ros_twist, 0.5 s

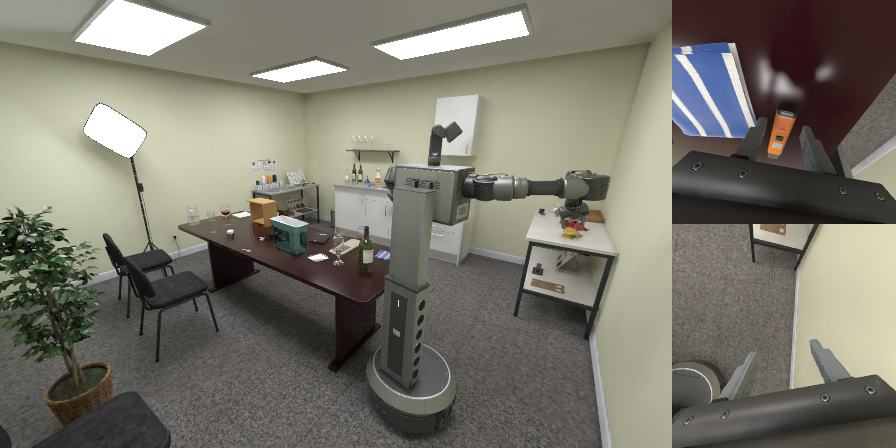R 579 -531 1191, 45 -8 -89, 43 -85 29, 70. L 359 376 784, -37 -2 -93, 6 -100 0, 47. Base. Camera -1274 -757 1634, 63 72 -29, 75 -66 -1

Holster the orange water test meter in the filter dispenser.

right_twist: {linear: {x: 0.000, y: 0.000, z: 0.000}, angular: {x: 0.00, y: 0.00, z: 0.00}}
right_gripper: {position: 0.070}
left_twist: {linear: {x: -0.007, y: 0.000, z: -0.026}, angular: {x: 0.00, y: 0.01, z: 0.00}}
left_gripper: {position: 0.047}
cmd_vel: {linear: {x: 0.000, y: 0.000}, angular: {z: 0.000}}
